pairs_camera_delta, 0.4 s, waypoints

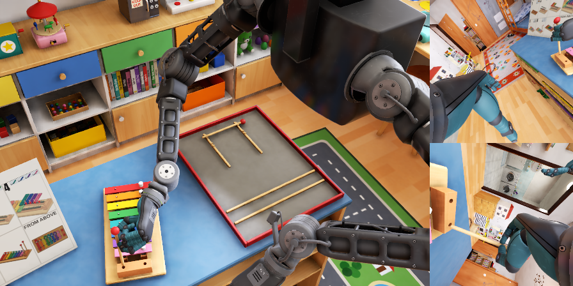R -258 261 1147, -88 47 -9, 41 65 -64, 0, tips 17 36 106, 19 53 108, 7 45 63, -10 43 56. L 68 346 973, -1 71 71, 86 -35 36, 96, tips 15 12 123, 21 -106 124, 4 -106 125, -13 -107 122. Camera 1171, 1 -71 -71

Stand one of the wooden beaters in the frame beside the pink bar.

R: position x=-3 y=+1 z=+0 rotation rx=-1.2 ry=+1.2 rz=-1.2 grip=+1 thumb thumb_x=+1 thumb_y=+5 thumb_z=-1 index index_x=+1 index_y=-6 index_z=-3 middle middle_x=+0 middle_y=+0 middle_z=+0 ring ring_x=+0 ring_y=-1 ring_z=+0
